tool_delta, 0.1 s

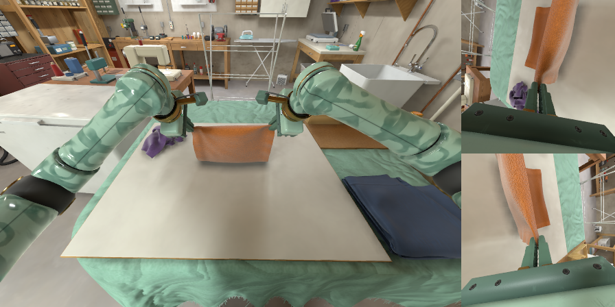R 133 267 428, -15 76 63, -1 -64 77, 5. L -130 272 428, 14 77 62, 0 62 -78, 5. Base. Head 0 42. Camera 1300, 0 67 74, 100 0 0

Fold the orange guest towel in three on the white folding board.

R501473497506500501495 L501526497496500499502 B500500500
